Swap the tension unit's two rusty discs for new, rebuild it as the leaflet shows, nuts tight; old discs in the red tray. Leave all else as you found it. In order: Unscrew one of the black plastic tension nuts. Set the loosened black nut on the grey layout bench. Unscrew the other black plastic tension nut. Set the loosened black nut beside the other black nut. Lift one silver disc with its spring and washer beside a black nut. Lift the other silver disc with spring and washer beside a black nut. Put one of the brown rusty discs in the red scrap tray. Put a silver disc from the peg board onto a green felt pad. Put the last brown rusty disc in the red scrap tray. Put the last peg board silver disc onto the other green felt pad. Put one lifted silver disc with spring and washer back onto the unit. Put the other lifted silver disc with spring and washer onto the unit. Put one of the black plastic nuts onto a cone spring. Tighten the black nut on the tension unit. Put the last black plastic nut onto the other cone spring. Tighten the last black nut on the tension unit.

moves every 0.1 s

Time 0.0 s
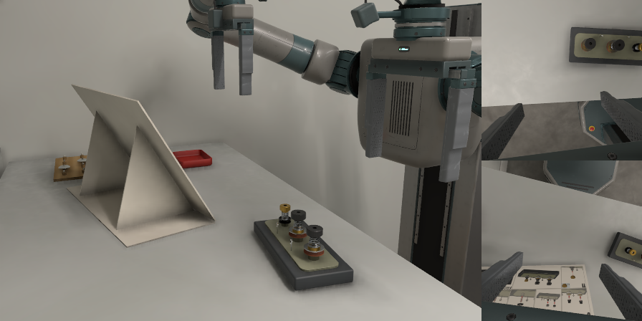C516 R496529492500600500543500410128e479485572 L559546399500600500458500591128e641460385

R501499501 L501499501
B500505506
B502517521
B503533539
B503546553
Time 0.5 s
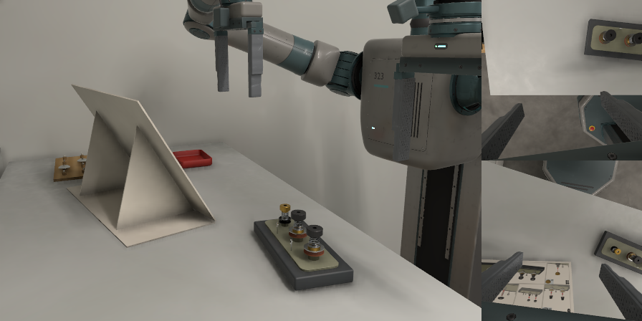C516 R501529476501600499549499413128e479485559 L572545388500600499451501587128e651460381

R504499494 B502551559
L503500499 B502548557
B502537545
B502520525
hold
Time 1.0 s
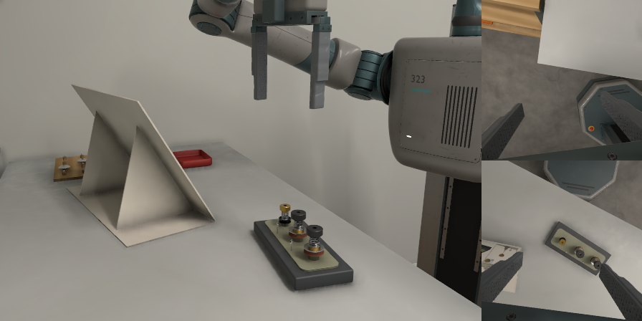C516 R520529440500600501562501421128e485485516 L603546364499600501439499579128e685459370

hold
hold
hold
hold
hold
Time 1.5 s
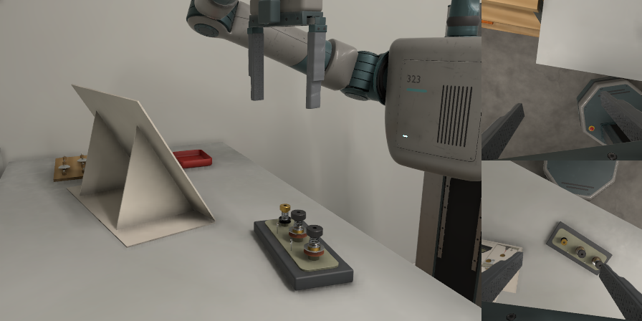C516 R519529441500600500562500421128e485485516 L602546365500600500439500579128e685460370

hold
hold
hold
hold
hold
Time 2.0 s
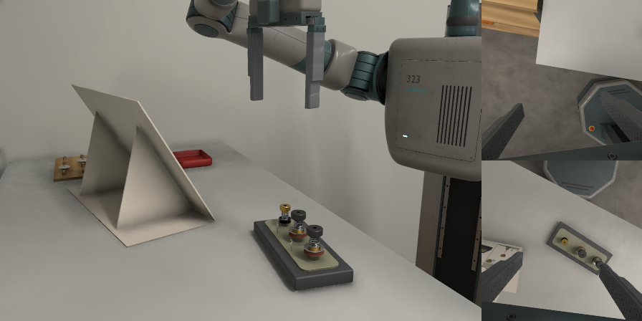C516 R519529442500600500562500421128e485485516 L602546365500600500439500579128e685460370

hold
R501500501500504500460e501497500
R502502496500523500460e507483502
R504506488500545500460e512476498
R507511478500563500460e516475488
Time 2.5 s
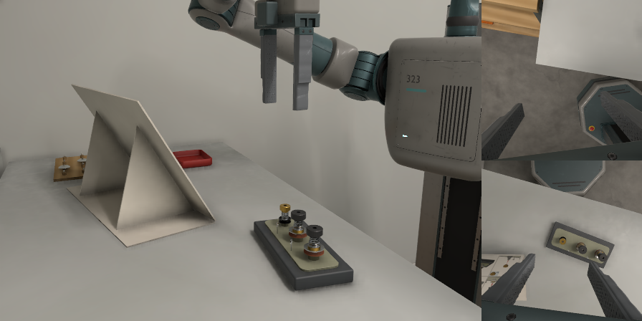C516 R520530439500600501537500407073e487481516 L602546365500600500439500579128e685460370

R510516469499570500460e517481478
R511520463499571500477e517486471
R511523461499570501500e516494466
R512526460499570501500e516499463
R513530459499571501500e518501461
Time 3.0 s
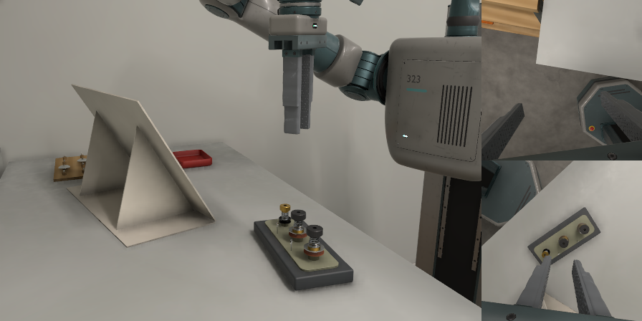C516 R524539424500600501444501417036e494475505 L602546365500600500439500579128e685460370

R513533460499572500500e519500462
R512535461499573500500
R510537467499574500500
R508537474499574501500
R506533483499574501500
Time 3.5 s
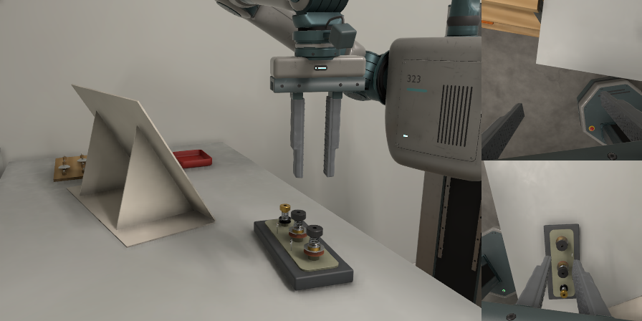C516 R528554410500600501400500504036e502475491 L602546365500600500439500579128e685459370

R504527490499573501500e515492486
R502517496499556501500e512491492
R500509499499533500500e507494496
hold
R500500501499504500500
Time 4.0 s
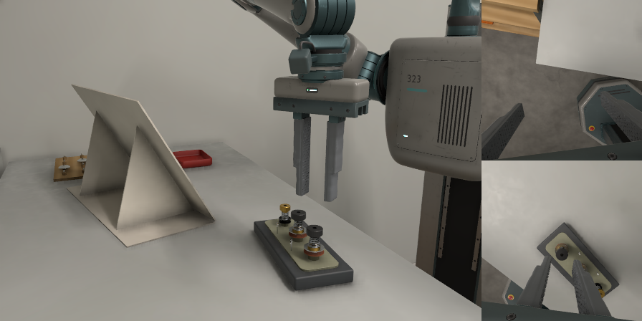C516 R529560408500600500420500560036e506472487 L602546365500600500439500579128e685459370

hold
hold
hold
R500506502
R500514501
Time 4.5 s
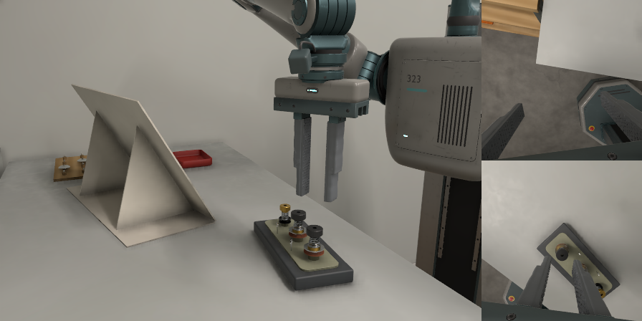C516 R529560408500600500420500560036e506472488 L602546365500600500439500579128e685459370

R500526501
R500534501
R500536501
R500533502
R500524501
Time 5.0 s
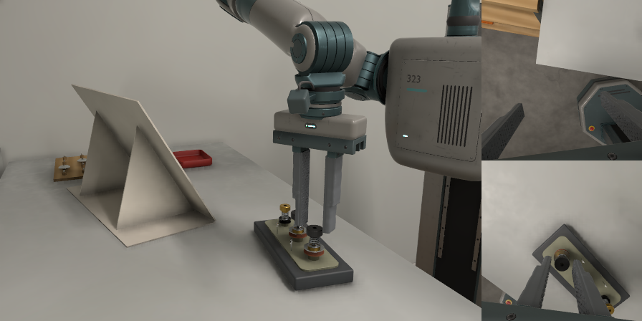C516 R529573408500600500420500560036e504478485 L602546365500600500439500579128e685459370

R500516502
hold
R500503502
hold
R500499501500500500464
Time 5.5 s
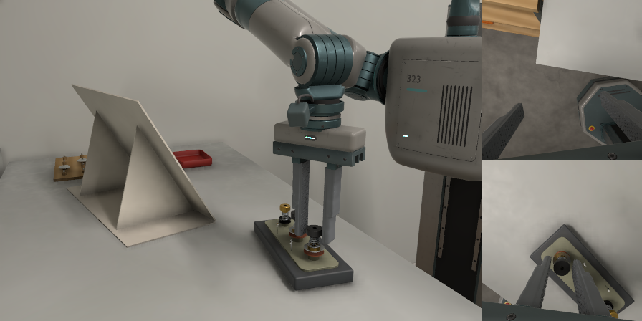C516 R529577408500600500420500560036e503480484 L602546365500600500439500579128e685459370

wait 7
R500498502
hold
hold
R501498502500476500500
R501498502500451500500
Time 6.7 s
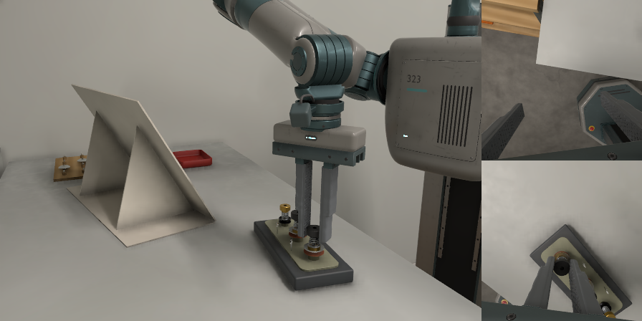C516 R529577408500600500414500551024e503481484 L602546365500600500439500579128e685459370

R501498502500431500500e488521501
R501498502500424500500
R501498502500423500500
R501498502500422500500
R501498502500422500500e492521499
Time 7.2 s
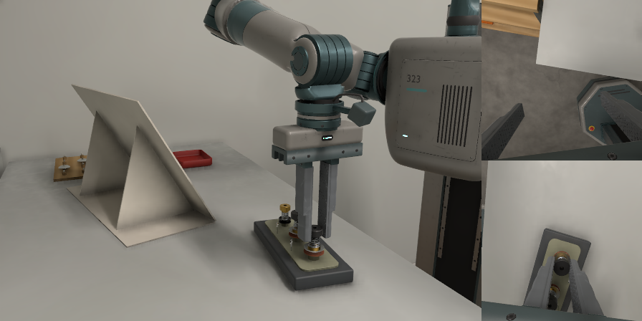C516 R529577408500600500412500452024e498489485 L602546365500600500439500579128e685459370

R501498502500421500500
R501498502500422500500
R501498502501422500500
R501498502501422500500e496516498
R501498502500421500500
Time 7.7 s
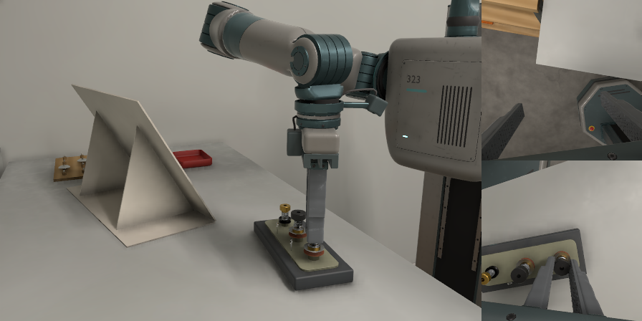C516 R529577408500600500502500400024e495496486 L602546365500600500439500579128e685460370

R501498502500421500500
R501498502500421500500
R501498502500422500500e497514498
R501498502500422500500
R501498502500422500500
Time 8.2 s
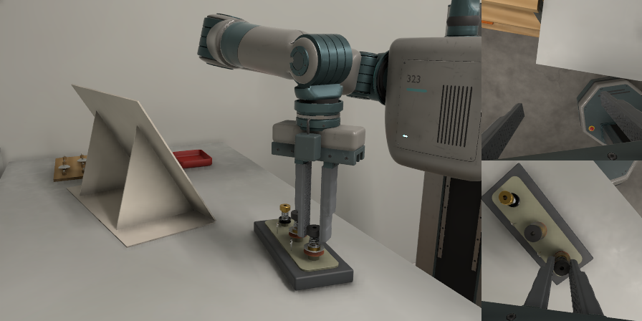C516 R529577408500600500589500455024e494502486 L602546365500600500439500579128e685459370

R501498502500426500500
R501498502500446500500
R501498502500469500500
hold
hold
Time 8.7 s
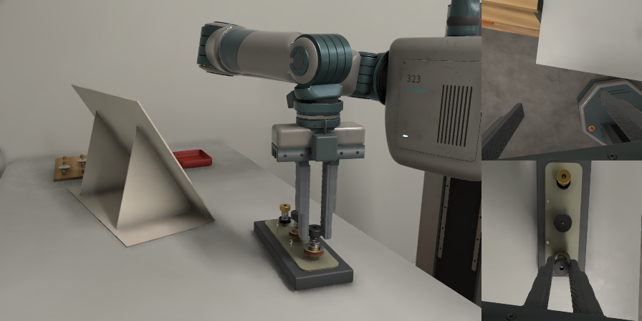C516 R529577408500600500599500513024e493506485 L602546365500600500439500579128e685459370

hold
hold
R500499502
hold
hold
hold
R500499501500500500500
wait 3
R500498502500522500514
R501498502500544500510
